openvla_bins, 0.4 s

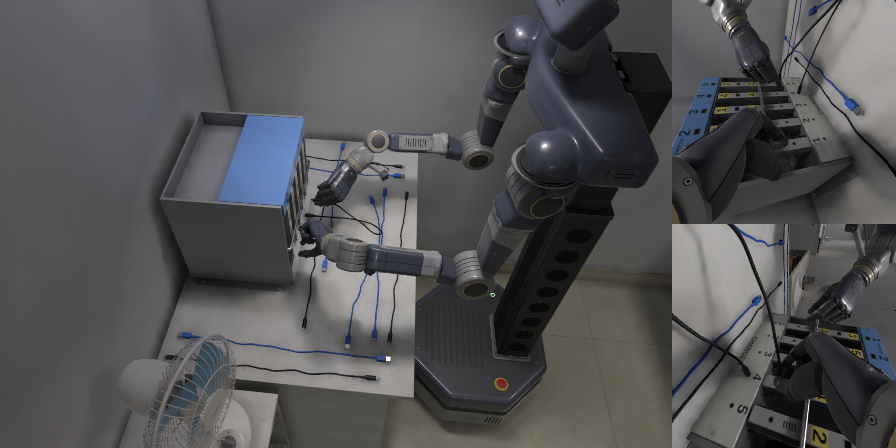R -51 -73 1513, -79 33 52, -11 75 -65, 0, tips 15 36 124, 16 59 126, 6 44 66, -10 42 59, -21 40 53. L -87 62 1366, -70 36 61, -10 80 -59, 9, tips 15 -30 124, 15 -64 126, 7 -44 74, -10 -40 66, -21 -39 60. Base. Camera 1234, -2 -64 -77

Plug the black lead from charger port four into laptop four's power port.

118 127 128 129 124 130 2 128 129 128 128 127 128 128 129 126 128 128 127 128 129 127 128 128 128 128 128 128 25 128 128 128 128 128 128 128 128 128 128 128 128 128 128 128 128 128 128
